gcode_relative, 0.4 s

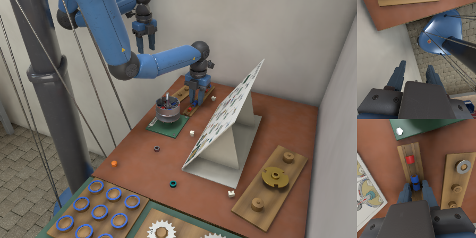R 433 -31 23, 0 0 -100, -78 63 0, 28. L 251 180 175, 2 0 -100, -86 -50 -1, 49. Base. Camera 170 -992 704, 15 77 -62, 98 -18 1

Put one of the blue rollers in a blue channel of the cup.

T1 G91 G1 X0.0 Y0.0 Z0.0 A0.0 B0.0 C0.0 S19.9
